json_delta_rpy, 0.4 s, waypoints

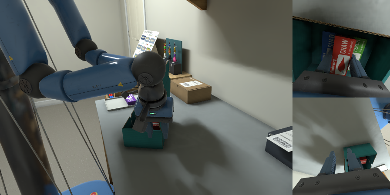R 470 -278 133, 8 33 -94, -97 25 0, 34. L 451 -63 44, 0 0 -100, 25 97 0, 49. Base. Camera 436 -778 449, 1 93 -38, 100 -4 -6

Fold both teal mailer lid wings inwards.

{"right": {"position": {"x": 0.0, "y": -0.2, "z": -0.2}, "grip": 0.35}, "left": {"position": {"x": 0.0, "y": -0.2, "z": -0.5}, "rotation": {"roll": -0.2, "pitch": 0.3, "yaw": 0.7}, "grip": 0.68}, "base": {"forward": 0.1, "left": 0.2, "turn_left": 0.0}}
